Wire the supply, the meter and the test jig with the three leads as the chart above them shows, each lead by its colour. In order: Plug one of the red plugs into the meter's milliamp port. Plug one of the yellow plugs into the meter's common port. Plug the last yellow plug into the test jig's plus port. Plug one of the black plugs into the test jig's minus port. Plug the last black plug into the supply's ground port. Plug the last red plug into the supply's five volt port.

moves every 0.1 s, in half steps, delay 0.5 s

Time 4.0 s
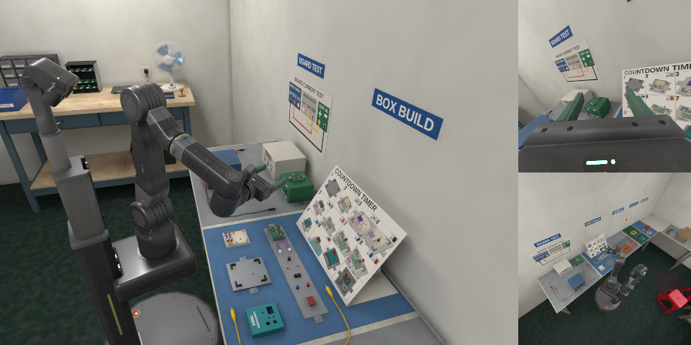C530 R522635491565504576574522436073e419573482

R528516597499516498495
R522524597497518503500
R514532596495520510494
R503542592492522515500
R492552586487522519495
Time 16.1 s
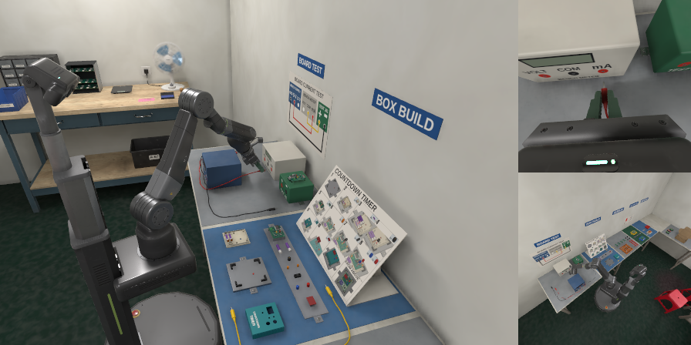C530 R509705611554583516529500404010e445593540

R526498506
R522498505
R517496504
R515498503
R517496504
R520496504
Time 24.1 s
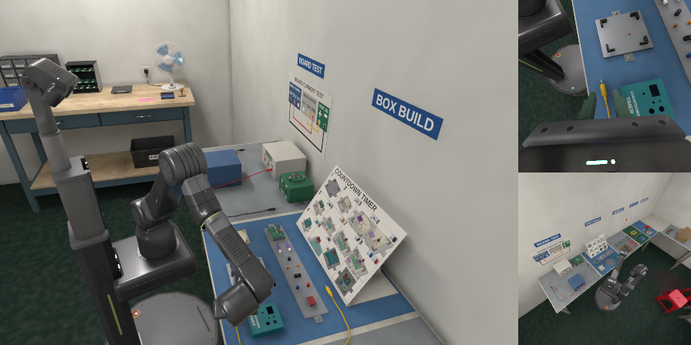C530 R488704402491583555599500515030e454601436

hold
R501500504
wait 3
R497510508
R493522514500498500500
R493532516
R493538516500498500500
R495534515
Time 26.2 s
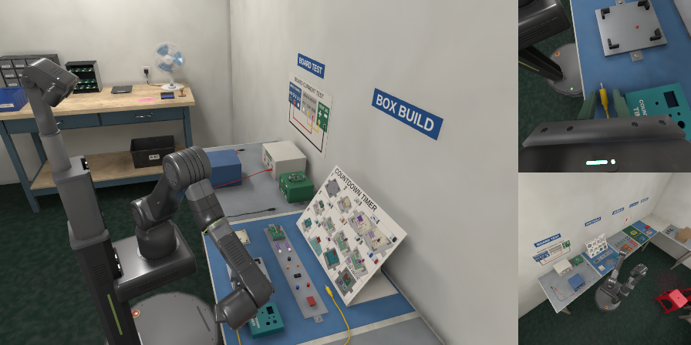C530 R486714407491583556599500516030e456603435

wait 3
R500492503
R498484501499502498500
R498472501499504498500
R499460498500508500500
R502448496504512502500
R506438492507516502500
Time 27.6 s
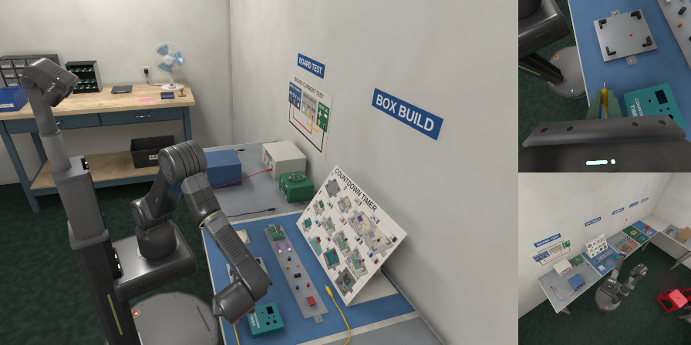C530 R487702406495582558600500507011e452599438

R556398468523548490500
R562398471523550490500
R567400474521550490500
R571402481518548487500
R572402489517548486500
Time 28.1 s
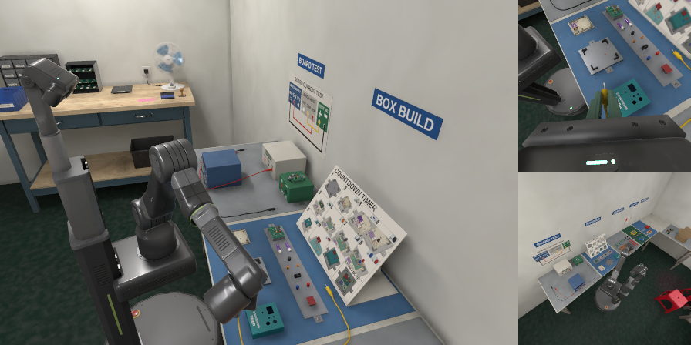C530 R496680399515573567598500478011e446598434

R573402496514548485500
R574402500513548484500
R575402507513546484500
R573402511511544482500
R571402515510542481500
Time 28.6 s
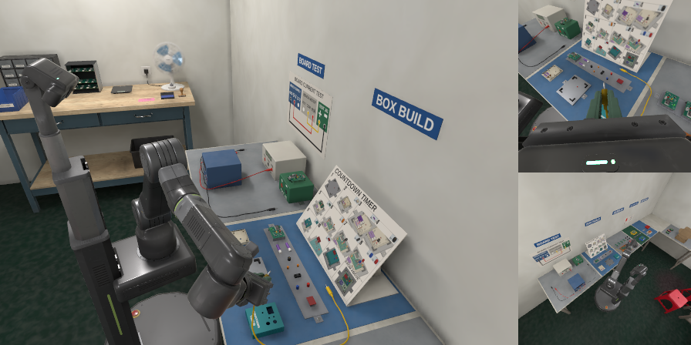C530 R513654391551556565578500438011e441595435

R569402520509540479500
R566402522507538478500
R562402526506536476500
R559404529505534478500
R554406530503530479500
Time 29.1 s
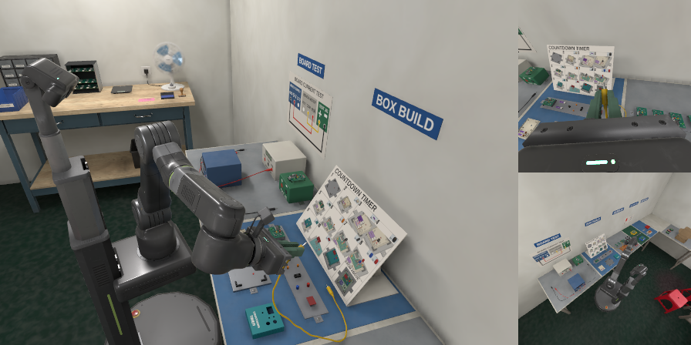C530 R534625392583538540544500410011e436586448

R549408532502526480500
R544410533502524480500
R541410536500520482500
R537412537500518482500
R531412536500516482500
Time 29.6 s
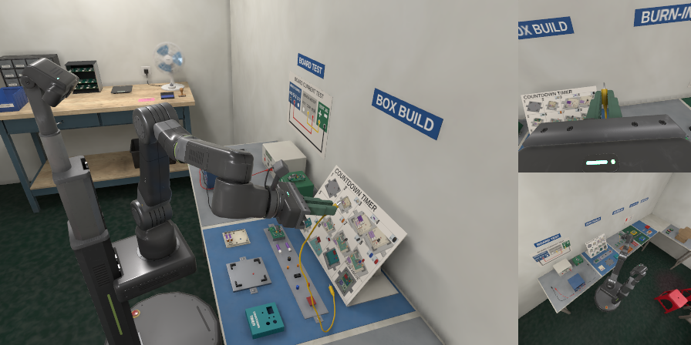C530 R551599398597519514514500401011e432580462

R527412538497514481500
R523416536499510483500
R518418537499508483500
R513420536497508484500
R510422536498506486500
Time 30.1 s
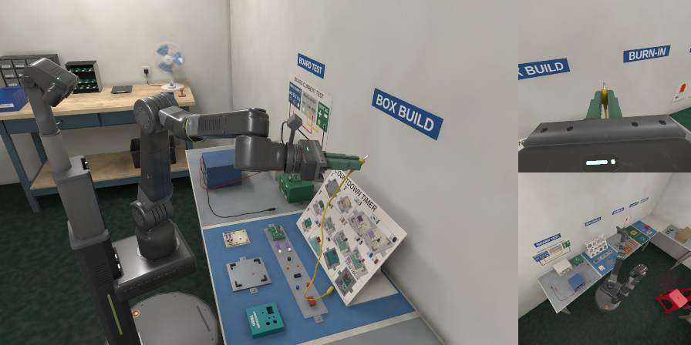C530 R562575407600502496496501400011e431577472

R506426534500504487500
R502434533498504489500
R495438531498502489500
R492444528498500491500
R491452523499500493500
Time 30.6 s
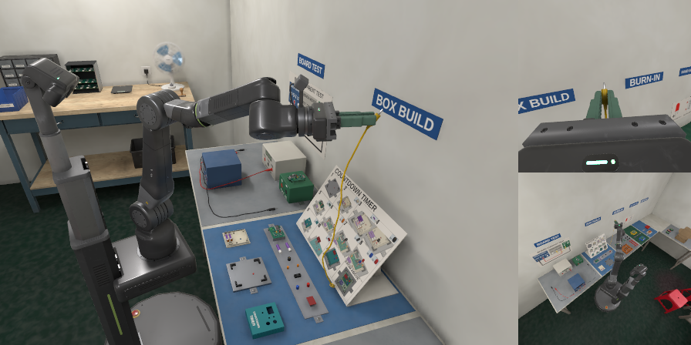C530 R567553417598487488488500401011e432577476

R490458522500500494500
R489464518499500496500
R489470515499498496500
R492480509
R494488508
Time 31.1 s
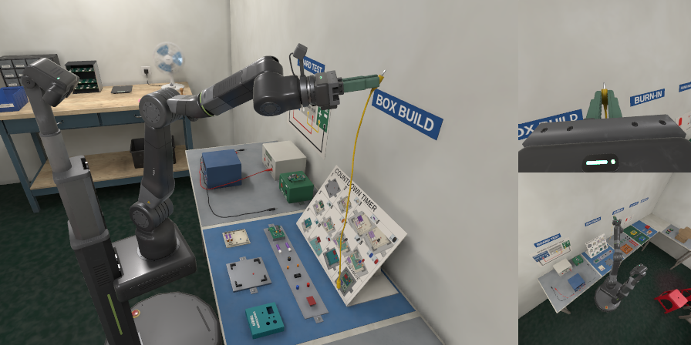C530 R567538424597479487486500401011e432577479

hold
hold
hold
hold
hold
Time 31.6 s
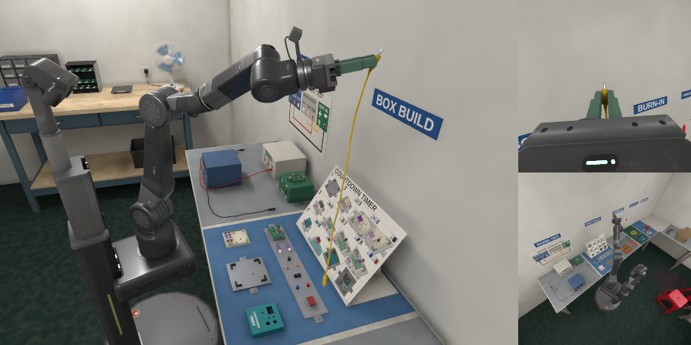C530 R565531427596476487487500401011e432576480

hold
hold
R496498501
hold
hold
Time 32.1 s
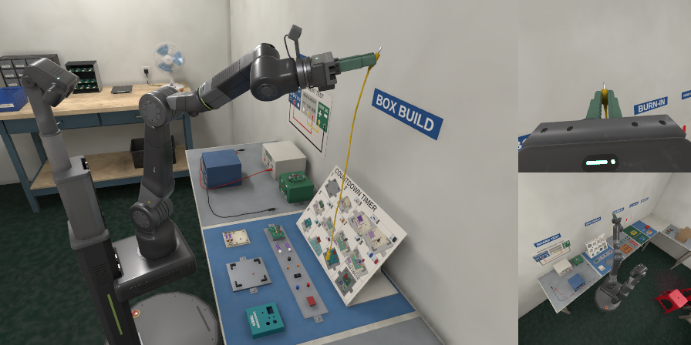C530 R565531427596476487487500401011e432576480

R497498503
hold
hold
hold
hold
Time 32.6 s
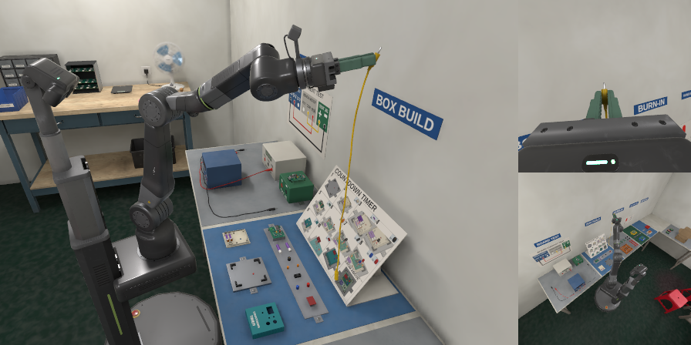C530 R565531427596476487487500401011e432576480

hold
hold
hold
hold
hold
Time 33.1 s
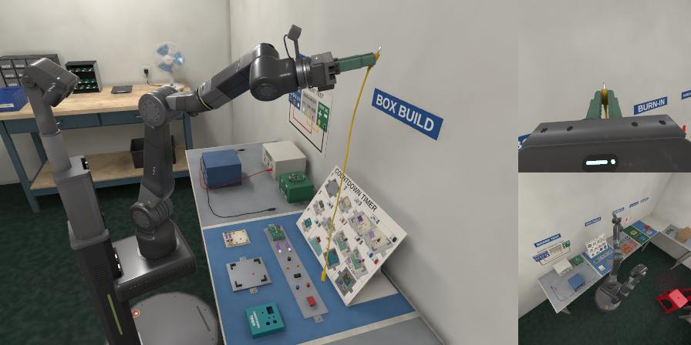C530 R565531427596476487487500401011e432576480

hold
hold
hold
hold
hold
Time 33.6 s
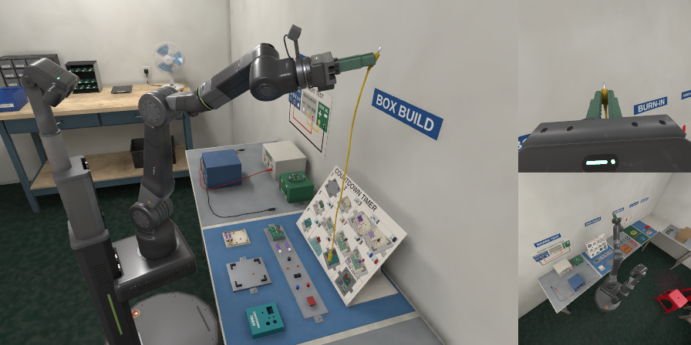C530 R565531427596476487487500401011e432576480

hold
hold
hold
hold
hold
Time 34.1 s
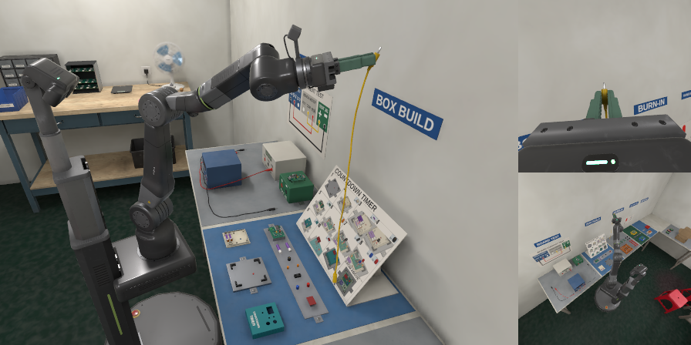C530 R565531427596476487487500401011e432576480

hold
hold
hold
hold
hold
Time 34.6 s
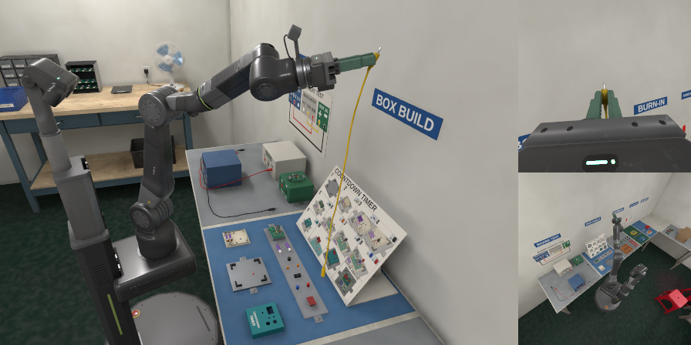C530 R565531427596476487487500401011e432576480

hold
hold
hold
hold
hold
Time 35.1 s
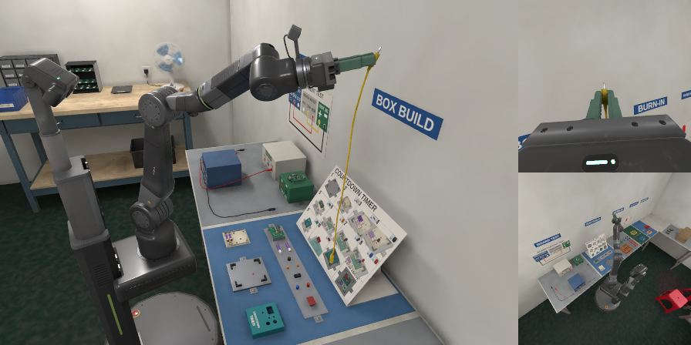C530 R565531427596476487487500401011e432576480

hold
hold
hold
hold
hold
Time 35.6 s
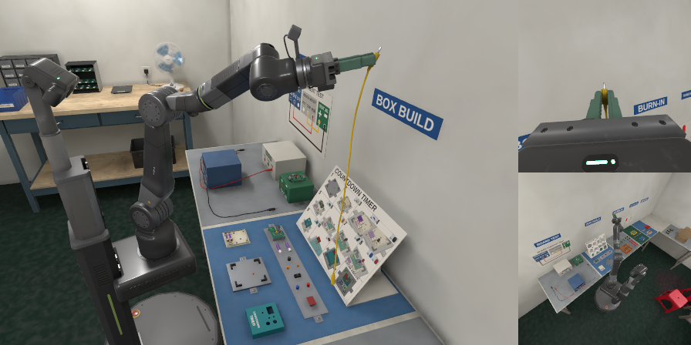C530 R565531427596476487487500401011e432576480

hold
hold
hold
hold
hold
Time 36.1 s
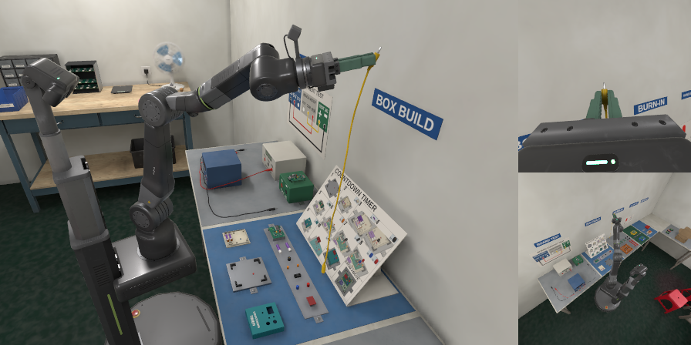C530 R565531427596476487487500401011e432576480

hold
hold
hold
hold
hold
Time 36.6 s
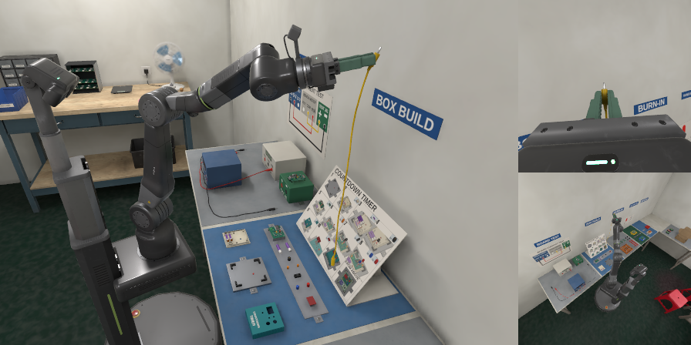C530 R565531427596476487487500401011e432576480

hold
hold
hold
hold
hold
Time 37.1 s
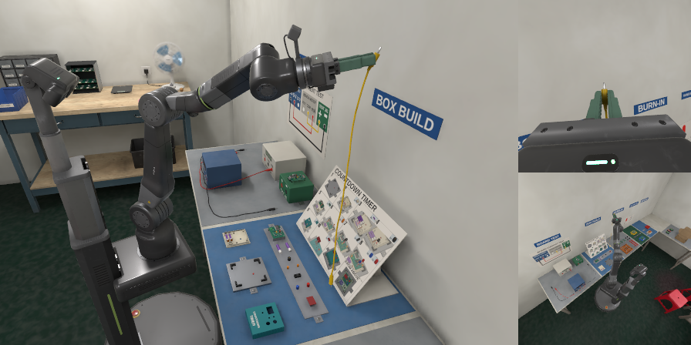C530 R565531427596476487487500401011e432576480

hold
hold
hold
hold
hold
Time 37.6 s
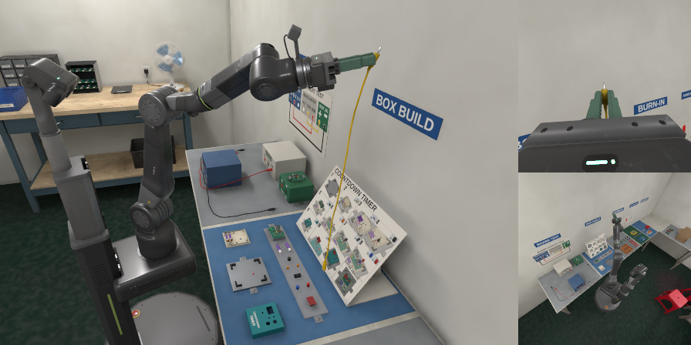C530 R565531427596476487487500401011e432576480

hold
hold
hold
hold
hold
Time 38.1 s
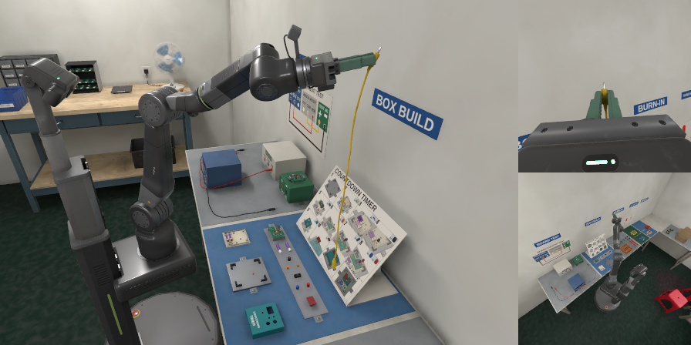C530 R565531427596476487487500401011e432576480

hold
hold
hold
hold
hold
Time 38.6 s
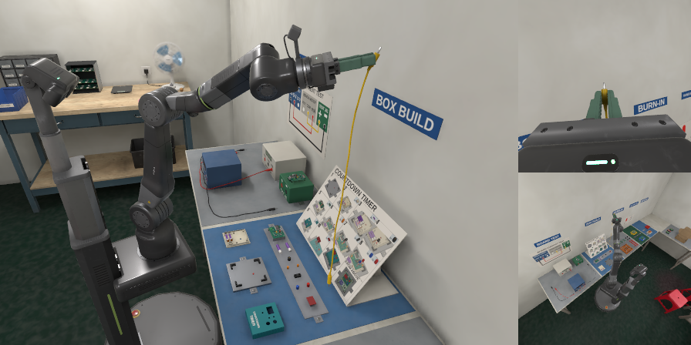C530 R565531427596476487487500401011e432576480

hold
hold
hold
hold
hold
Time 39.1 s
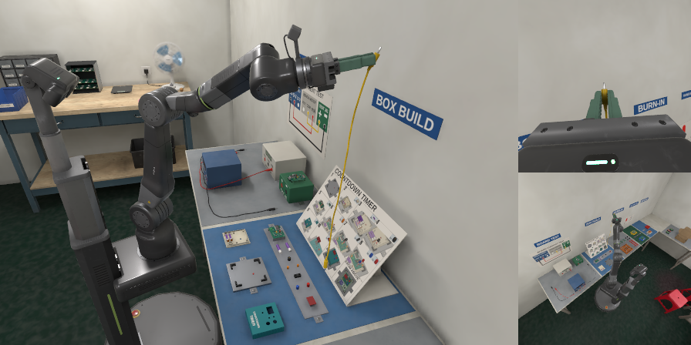C530 R565531427596476487487500401011e432576480

hold
hold
hold
hold
hold
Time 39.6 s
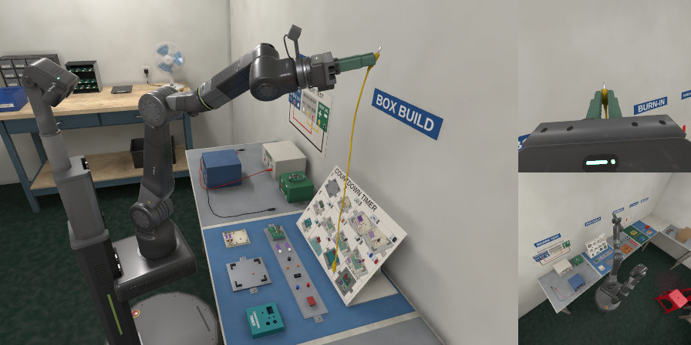C530 R565531427596476487487500401011e432576480

hold
hold
hold
hold
R497498503
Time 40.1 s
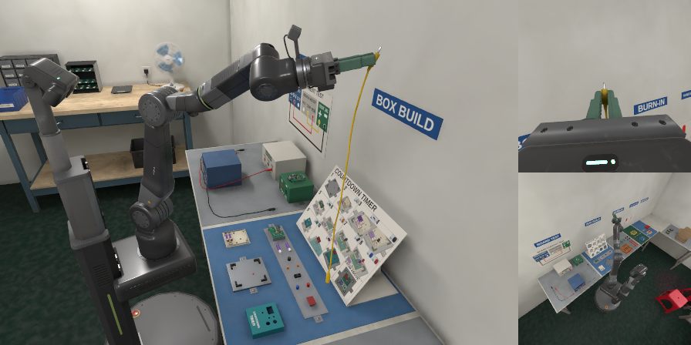C530 R565531427596476487487500401011e432576480

R495498507499500498500
R493496514499498496500
R491496523499498493500
R487496534499496490500
R484494546498496489500
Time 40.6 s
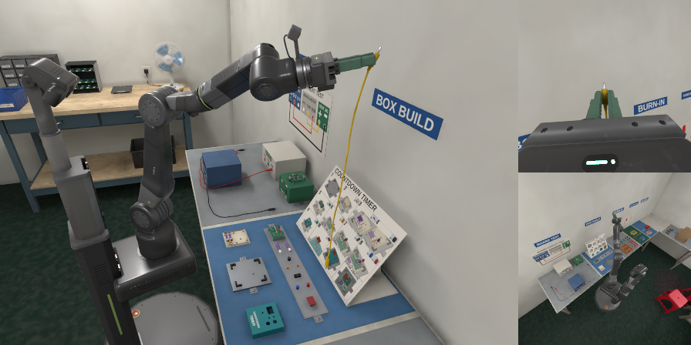C530 R565531427596476487487500401011e431576480

R482494552498496489500
R478496564500496487500
R476496570500496487500
R474496580498496489500
R471496586498496491500
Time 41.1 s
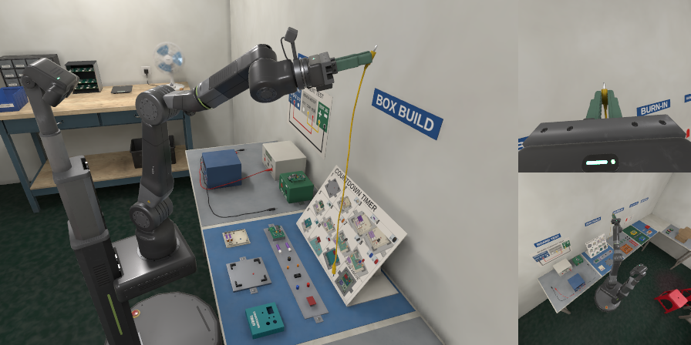C530 R562530434595469490489500401011e427575482

R467496594499496493500
R464496599499498493500
R462498603499498493500
R461498605
R459498609499498496500
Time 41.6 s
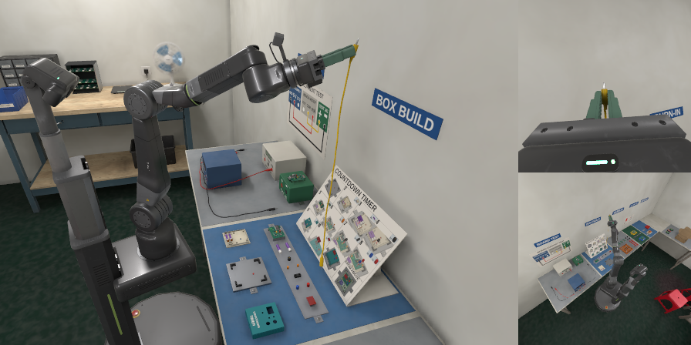C530 R556530453591459493492500400011e415573488

R457498613499498496500
R457500616
R458500617500496500500
R463502616501496504500
R466504614499496508500
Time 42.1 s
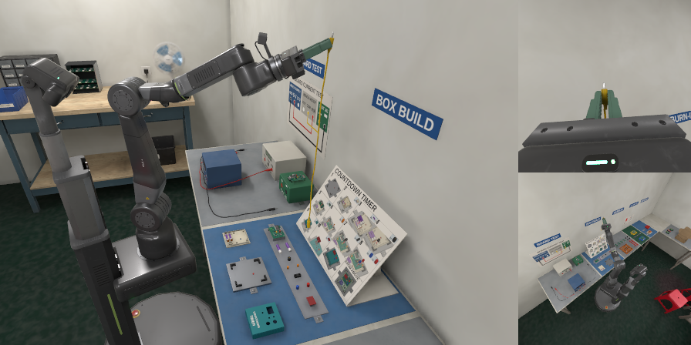C530 R548529478589454494493500400011e401572491

R470506613499496511500
R474508609500496516500
R483510606500494518500
R489510601498492520500
R493512593498494520500
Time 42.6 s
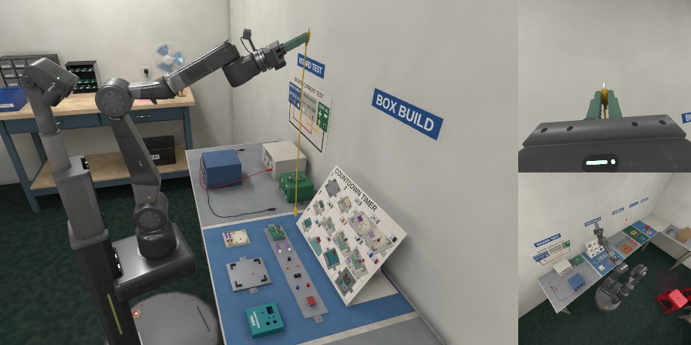C530 R537530509589455495495501400011e394573487

R495516583500494518500
R493518575501494520500
R489522564500496521500
R479528552498496523500
R470534542500496524500
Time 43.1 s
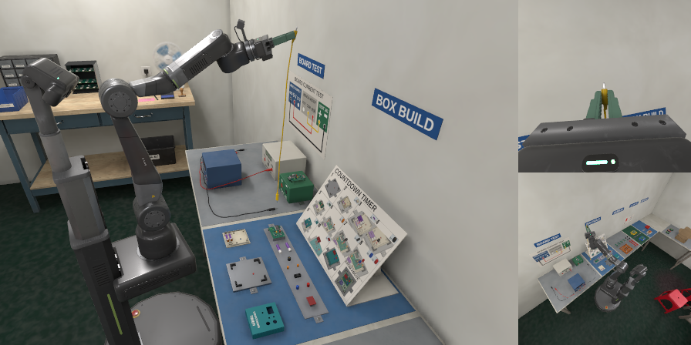C530 R532532538595470499499500400011e400572488

R452540527500496524500
R438548514500494524500
R423556500498492523500
R416562491498492523500
R413568485497492521500
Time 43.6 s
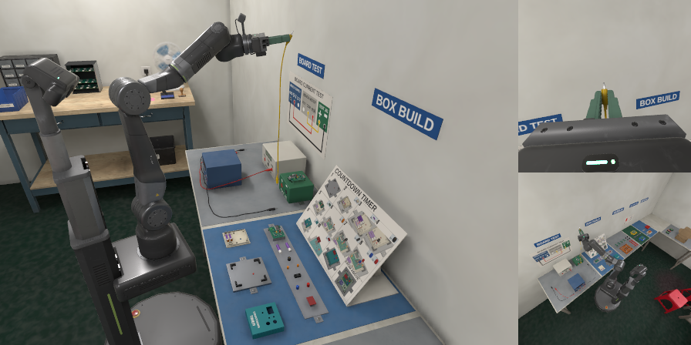C530 R527540557600492504503500400011e405572491

R416576482498494520500
R428584480498496520500
R440590483497496518500
R454594489497498518500
R464598494498500520500
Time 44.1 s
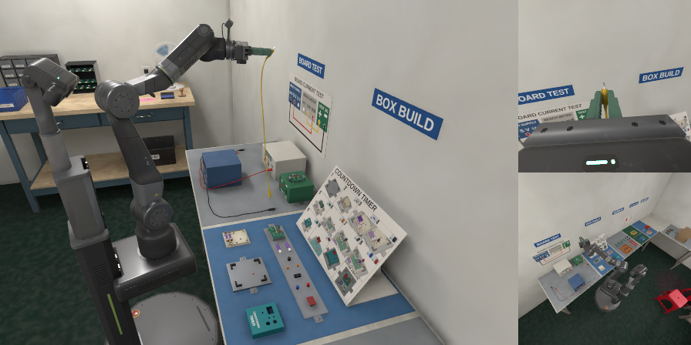C530 R509554558599510509509500400011e394573479

R470600505498500520500
R471600512498500520500
R471600525496498520500
R472598537496496520500
R469594550497494518500
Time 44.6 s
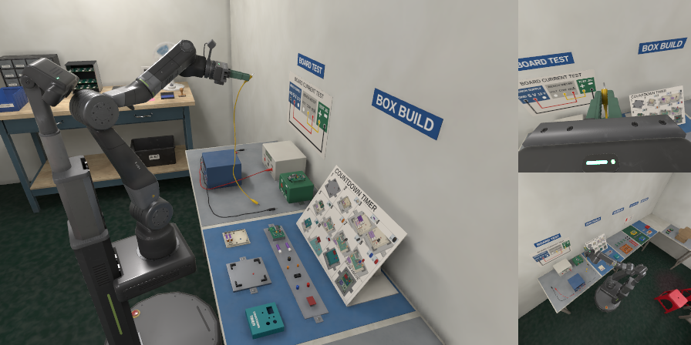C530 R492578554596526512513500401011e386576467

R467590557499494517500
R471588559497492515500
R477586559496492517500
R484586556497494515500
R495584549497494515500
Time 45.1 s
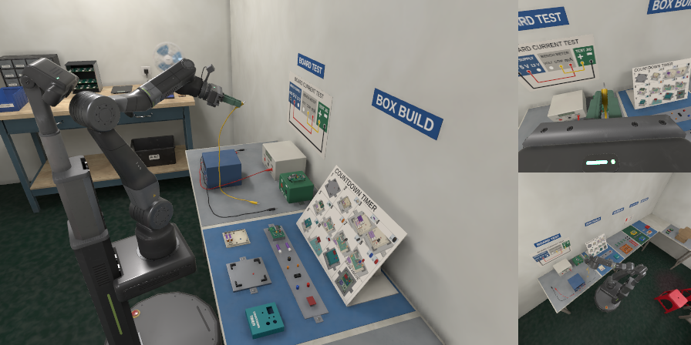C530 R484604560589543513515500401011e391575468

R510584539497496515500
R522584529499498514500
R534582521498502513500
R542582519498504513500
R549582521498506513500
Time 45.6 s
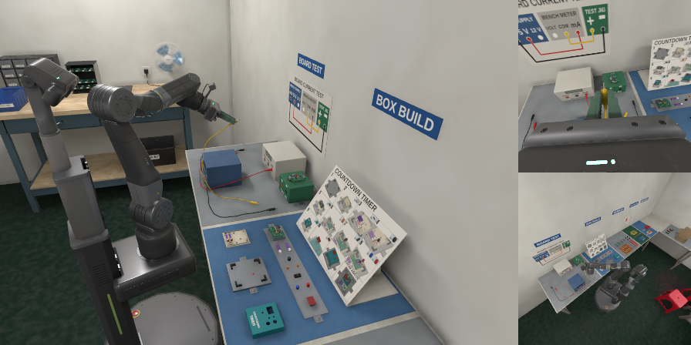C530 R478630576581557517521499402011e400573481

R552582524498506513500
R553580534498504513500
R550578546498504513500
R544578560498502513500
R539576570499498511500
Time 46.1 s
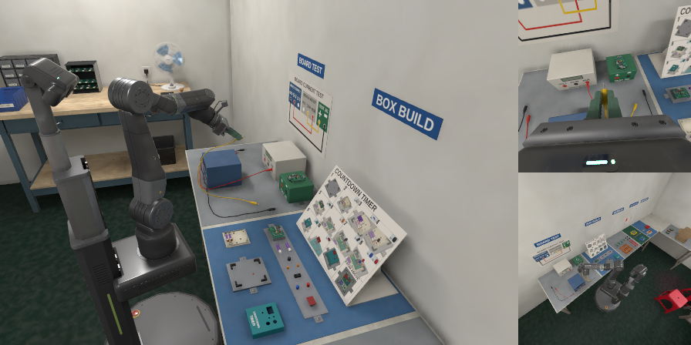C530 R486651582574566514519500402011e409573498

R534574576499494508500
R529570577501492507500
R522566576500490506500
R517560569500490506500
R510556557500492506500
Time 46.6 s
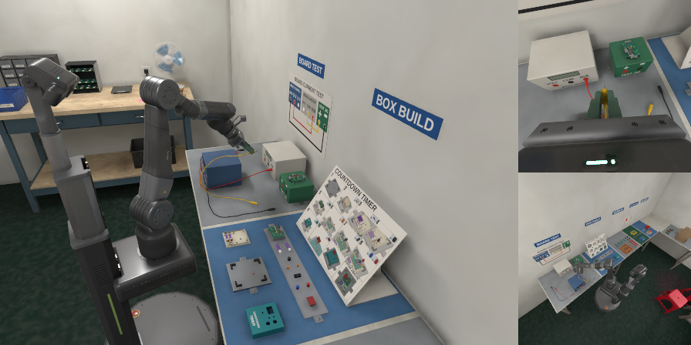C530 R499673595566575510516499401011e427579521

R506552547500492506500
R501544538500492506500
R499540530500492506500
R496532520500494503500
R495524512500496503500
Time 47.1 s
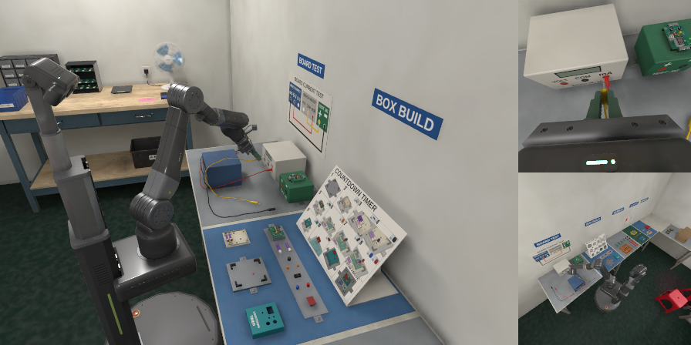C530 R506691615560579513523499403011e439590540

R495516507500498503500
R498510501
hold
R499498498
hold
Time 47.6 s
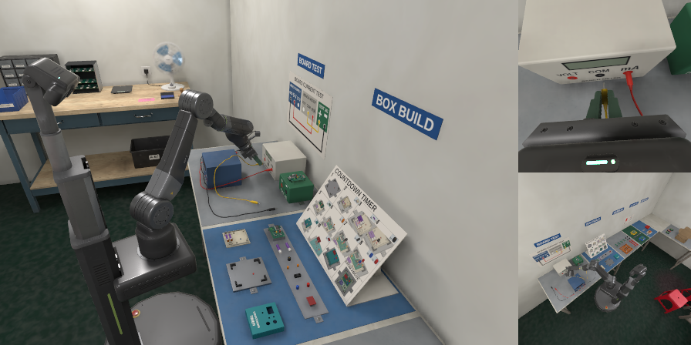C530 R506703624555582516529500404011e444597547

hold
hold
hold
R500498497
R502498493
hold
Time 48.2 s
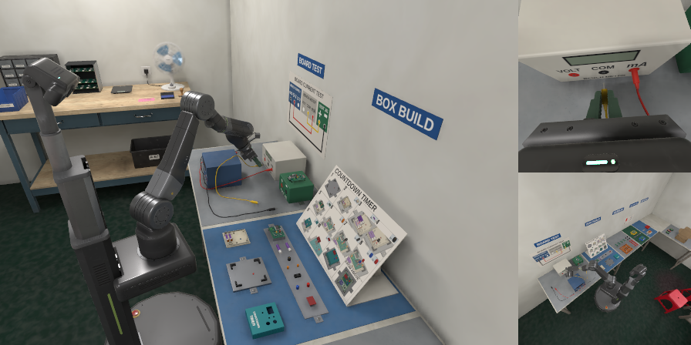C530 R506705625554583516529500404011e444598548

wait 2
R511496501500498500500
R523496502
R525498502
R521498503
R515498503
R514498501
